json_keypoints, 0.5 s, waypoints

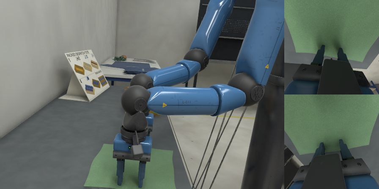R 425 132 814, 0 0 -100, 100 -7 0, 50. L 440 323 814, 0 0 -100, -100 8 0, 44. Base. Camera 441 873 1193, -3 -97 -25, -100 1 7
{"right": {"points": [425.5, 132.5, 933.6, 390.6, 134.9, 813.6, 460.1, 129.8, 813.6]}, "left": {"points": [440.0, 322.3, 933.6, 408.0, 325.0, 813.6, 472.2, 320.2, 813.6]}, "base": [0.0, 0.0, 0.000]}

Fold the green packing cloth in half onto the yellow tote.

{"right": {"points": [425.3, 132.2, 931.4, 395.3, 134.5, 811.5, 455.1, 130.2, 811.4]}, "left": {"points": [439.4, 321.8, 931.2, 409.5, 324.3, 811.2, 469.7, 319.8, 811.3]}, "base": [0.0, -0.1, 0.000]}
